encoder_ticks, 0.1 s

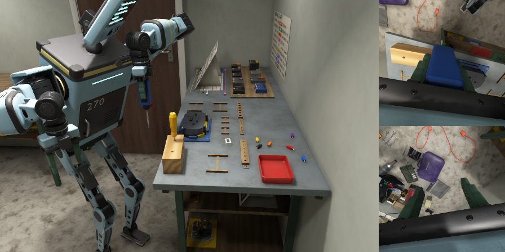R joints 126 84 -91 131 -83 96 -123, 352 -376 144, 0 0 -100, 17 99 0, 70. L joints 148 17 -94 111 -58 85 -59, 353 15 261, 0 0 -100, -50 86 0, 42. Torso joints 422. Base. Camera 1135 -778 650, -52 73 -44, 83 56 -4
3479,3006,1007,3539,1100,3139,648,70,3737,2244,975,3312,1386,3012,1380,42,422,0,0,2048

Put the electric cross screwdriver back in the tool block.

3476,3006,1005,3539,1099,3136,647,70,3726,2144,978,3214,1382,3009,1382,32,423,0,0,2048
